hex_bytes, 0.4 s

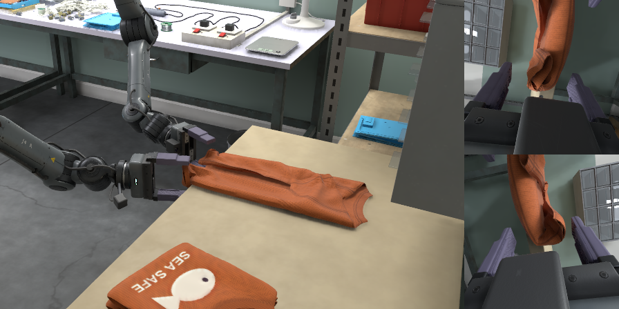R -86 613 1018, 100 0 -4, 0 -100 0, 83. L -36 613 1127, 69 0 -72, 0 100 0, 83. Base. Camera 1366, 2 47 88, 100 -4 0

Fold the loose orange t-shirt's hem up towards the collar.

7F180183D8008008002617FB80A83D800800800261800800800
